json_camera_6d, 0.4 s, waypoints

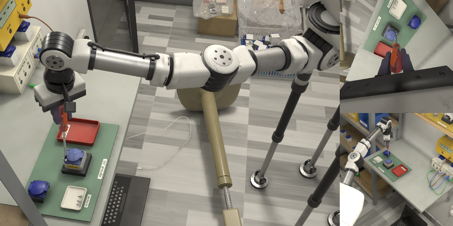R -275 9 1009, -16 63 76, -78 39 -49, 22. Base. Camera 1066, 0 -61 -79
{"arm": {"position": [-0.275, 0.009, 1.009], "rotation": [0.606, 0.672, -0.426, -0.779, 0.394, -0.488], "gripper": 0.022}, "base": [0.000, 0.000, 0.000]}

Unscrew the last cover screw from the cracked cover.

{"arm": {"position": [-0.273, 0.009, 1.008], "rotation": [-0.239, 0.719, -0.652, -0.957, -0.286, 0.035], "gripper": 0.000}, "base": [0.000, 0.000, 0.000]}
